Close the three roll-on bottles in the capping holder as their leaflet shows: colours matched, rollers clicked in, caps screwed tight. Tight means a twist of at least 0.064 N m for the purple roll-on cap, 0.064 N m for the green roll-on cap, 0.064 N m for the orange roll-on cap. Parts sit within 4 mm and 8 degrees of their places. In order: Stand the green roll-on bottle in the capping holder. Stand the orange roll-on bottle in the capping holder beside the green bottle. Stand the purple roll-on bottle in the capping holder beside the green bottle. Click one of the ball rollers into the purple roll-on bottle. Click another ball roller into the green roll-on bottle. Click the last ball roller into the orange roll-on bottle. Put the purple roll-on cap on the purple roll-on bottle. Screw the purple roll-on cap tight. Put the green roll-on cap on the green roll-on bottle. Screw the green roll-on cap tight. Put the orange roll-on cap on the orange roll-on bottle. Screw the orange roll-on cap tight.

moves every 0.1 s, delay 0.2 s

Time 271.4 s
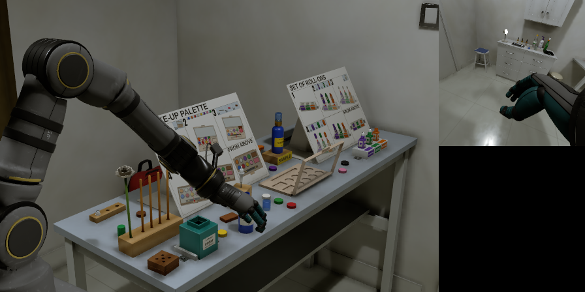C520 R519637508538584539572500430021t513523604i518555606m504556605e437548466

hold
hold
hold
B500502498
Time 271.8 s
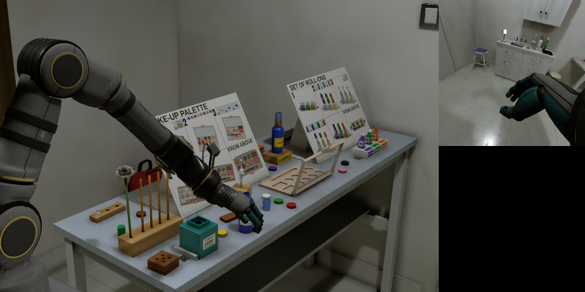C520 R518637507538584538571500430021t513523604i518555606m504556605e437548466

B499506495
B499510492
B499515489
B498519485
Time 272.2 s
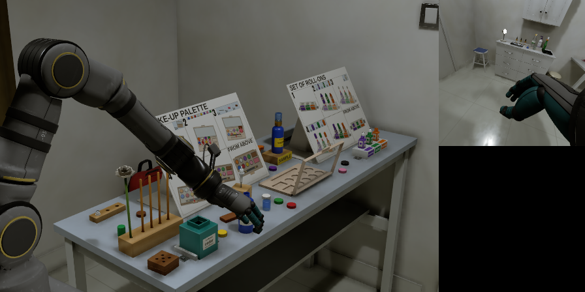C520 R518637507538584538571500429021t513523604i518555606m504556605e435548467

B498523482
B497527479
B497532475
B497536471
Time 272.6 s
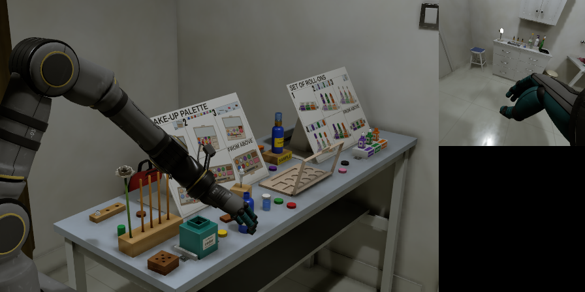C520 R514637506540584536567500426021t513523604i518555606m504556605e429548470

B497540468
B497543466
B497547463
B497551460
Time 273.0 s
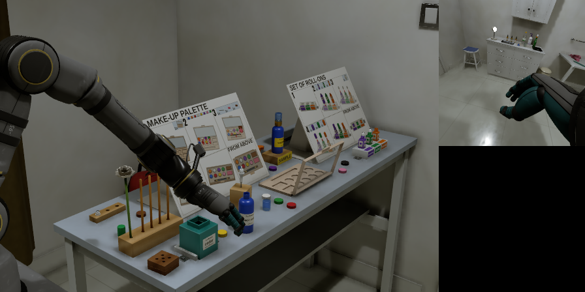C520 R508637504542584534562500422021t513523604i518555606m504556605e422548474

B496555457
B496558455
B496560453
B497563450
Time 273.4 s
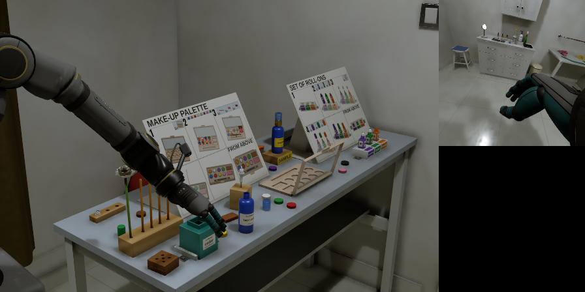C520 R498637503546584529553500415021t513523604i518555606m504556605e409548482

B496566448
B496569446
B496571444
B497573442
